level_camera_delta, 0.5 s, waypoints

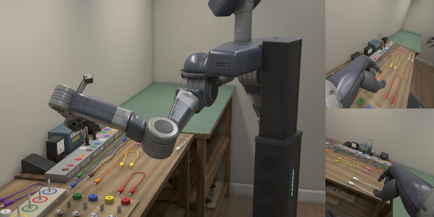R 169 497 2157, -31 89 -33, -94 -24 25, 14, tips 15 26 125, 15 67 125, 6 44 74, -10 40 66, -21 39 60. L -227 440 1555, 57 71 42, 59 0 -81, 13, tips 15 -27 125, 15 -67 125, 6 -43 74, -10 -40 66, -21 -39 59. Base. Camera 681, 0 24 97, 100 0 0

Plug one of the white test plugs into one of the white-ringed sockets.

R405628382460500484499t500500500i500500500m500500500r500500500l500500500 L500500499500500500499t501500500i500500500m500500499r500500499l500500500 B500500500
